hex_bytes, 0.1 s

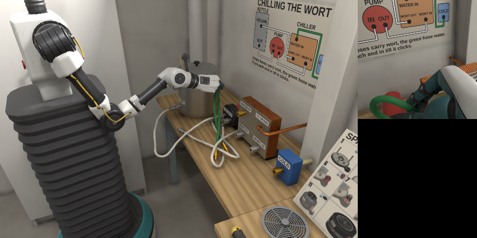R 147 470 1058, 41 67 62, 91 -24 -34, 5, tips 17 32 125, 25 53 126, 7 51 126, -10 43 55, -22 42 51. Base. Camera 726, -3 51 86, 100 5 0

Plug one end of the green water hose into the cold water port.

83282A739826827827FFF800800800800800800800800800800800800800800800800800800
